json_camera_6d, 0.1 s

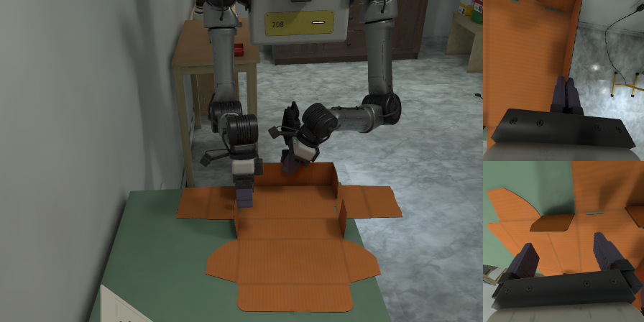R 11 88 1178, 6 96 27, 5 -28 96, 94. L 136 21 1319, -44 75 50, 4 -54 84, 2. Base. Camera 783, -4 -85 -53
{"right": {"position": [0.011, 0.088, 1.178], "rotation": [-0.997, 0.046, 0.065, 0.049, -0.278, 0.959], "gripper": 0.094}, "left": {"position": [0.136, 0.021, 1.319], "rotation": [-0.900, -0.386, -0.205, 0.038, -0.536, 0.843], "gripper": 0.002}, "base": [0.000, 0.000, 0.000]}

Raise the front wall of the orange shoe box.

{"right": {"position": [-0.010, 0.127, 1.174], "rotation": [-0.998, 0.021, 0.052, 0.044, -0.284, 0.958], "gripper": 0.094}, "left": {"position": [0.136, 0.022, 1.320], "rotation": [-0.901, -0.382, -0.204, 0.038, -0.539, 0.841], "gripper": 0.000}, "base": [0.000, 0.000, 0.000]}
